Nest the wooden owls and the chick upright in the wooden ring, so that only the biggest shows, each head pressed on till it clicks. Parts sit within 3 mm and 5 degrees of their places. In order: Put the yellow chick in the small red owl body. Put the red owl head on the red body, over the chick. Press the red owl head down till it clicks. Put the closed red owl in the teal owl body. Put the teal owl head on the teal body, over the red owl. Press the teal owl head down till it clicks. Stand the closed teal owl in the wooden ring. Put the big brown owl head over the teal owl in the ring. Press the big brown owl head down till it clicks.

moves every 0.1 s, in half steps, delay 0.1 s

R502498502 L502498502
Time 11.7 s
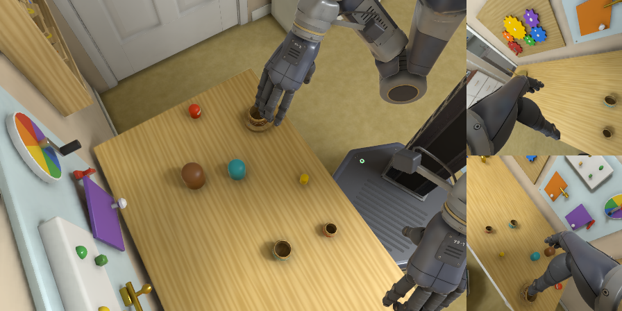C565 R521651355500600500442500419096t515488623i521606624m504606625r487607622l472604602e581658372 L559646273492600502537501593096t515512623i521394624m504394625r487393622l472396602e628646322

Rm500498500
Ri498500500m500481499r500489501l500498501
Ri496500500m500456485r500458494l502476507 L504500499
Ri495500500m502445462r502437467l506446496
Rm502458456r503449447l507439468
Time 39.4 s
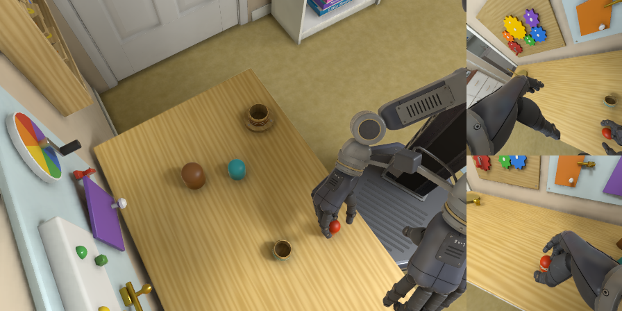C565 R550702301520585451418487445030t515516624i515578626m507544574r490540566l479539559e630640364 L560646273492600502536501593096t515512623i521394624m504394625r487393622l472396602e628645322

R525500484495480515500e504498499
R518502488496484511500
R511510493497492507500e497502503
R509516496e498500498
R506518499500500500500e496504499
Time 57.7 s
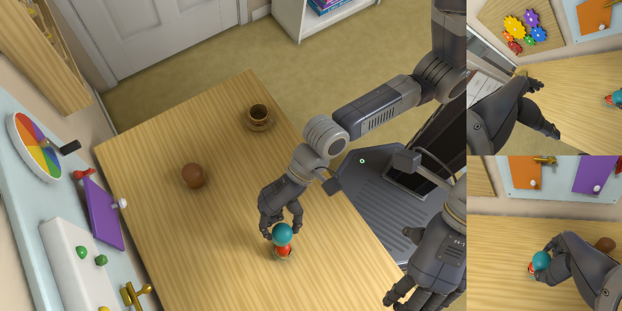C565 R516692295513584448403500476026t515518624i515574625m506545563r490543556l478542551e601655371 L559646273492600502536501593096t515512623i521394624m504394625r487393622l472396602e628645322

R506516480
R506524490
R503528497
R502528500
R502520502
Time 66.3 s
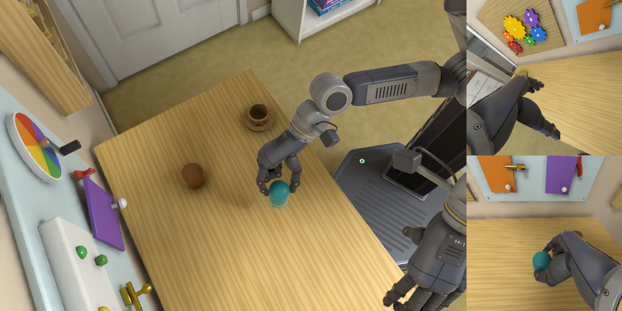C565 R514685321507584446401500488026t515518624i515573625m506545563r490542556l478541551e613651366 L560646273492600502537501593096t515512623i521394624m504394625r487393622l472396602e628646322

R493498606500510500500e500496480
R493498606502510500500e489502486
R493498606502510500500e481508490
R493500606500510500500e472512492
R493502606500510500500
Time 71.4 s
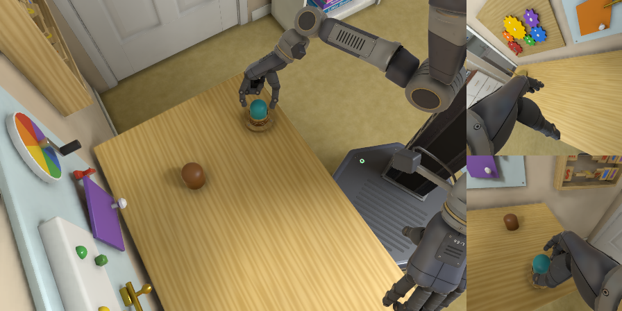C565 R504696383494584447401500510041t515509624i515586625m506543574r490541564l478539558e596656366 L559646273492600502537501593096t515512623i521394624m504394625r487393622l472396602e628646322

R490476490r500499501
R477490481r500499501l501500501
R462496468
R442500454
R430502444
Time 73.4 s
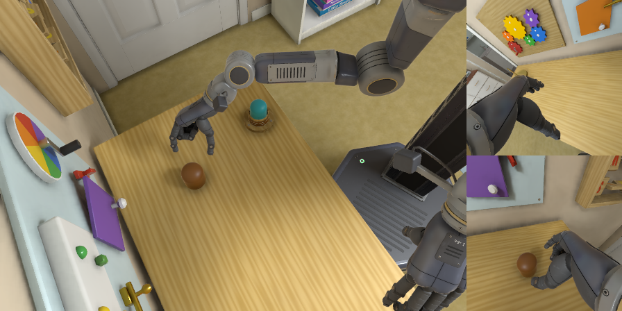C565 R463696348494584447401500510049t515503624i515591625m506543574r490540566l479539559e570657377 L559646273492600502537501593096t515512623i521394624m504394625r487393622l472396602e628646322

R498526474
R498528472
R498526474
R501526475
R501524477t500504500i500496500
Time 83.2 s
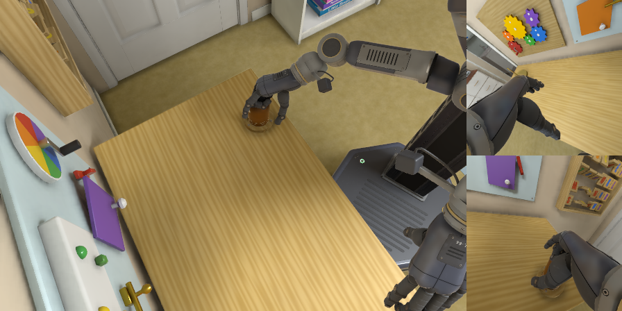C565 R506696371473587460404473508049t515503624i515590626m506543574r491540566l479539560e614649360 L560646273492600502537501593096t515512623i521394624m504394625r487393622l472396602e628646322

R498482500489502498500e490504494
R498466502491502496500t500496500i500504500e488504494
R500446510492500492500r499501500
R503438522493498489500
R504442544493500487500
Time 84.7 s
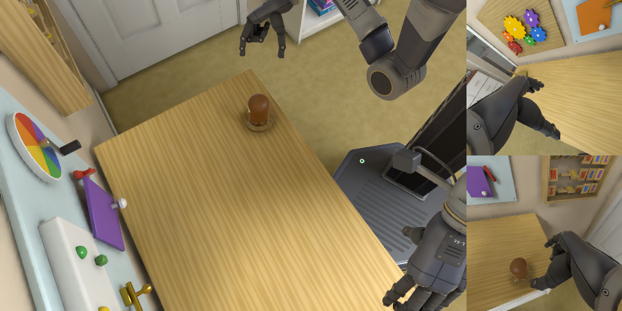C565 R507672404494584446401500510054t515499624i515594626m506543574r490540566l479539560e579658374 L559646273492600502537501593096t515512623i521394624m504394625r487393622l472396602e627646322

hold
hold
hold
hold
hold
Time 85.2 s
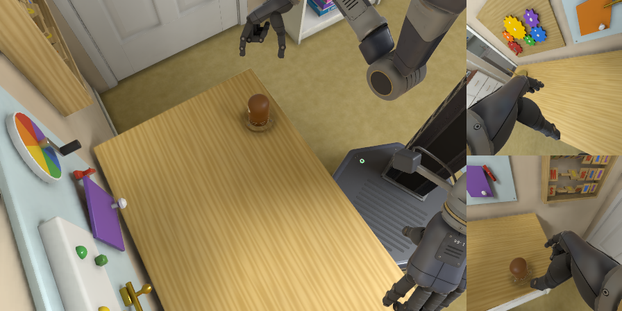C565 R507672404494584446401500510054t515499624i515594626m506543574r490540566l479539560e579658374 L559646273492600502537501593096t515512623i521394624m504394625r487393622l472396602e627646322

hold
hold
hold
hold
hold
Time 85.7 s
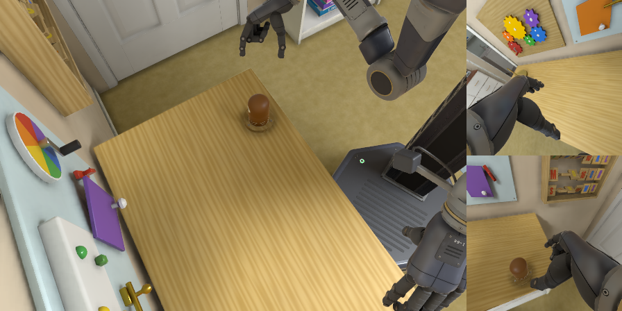C565 R507672404494584446401500510054t515499624i515594626m506543574r490540566l479539560e579658374 L559646273492600502537501593096t515512623i521394624m504394625r487393622l472396602e627646322

done
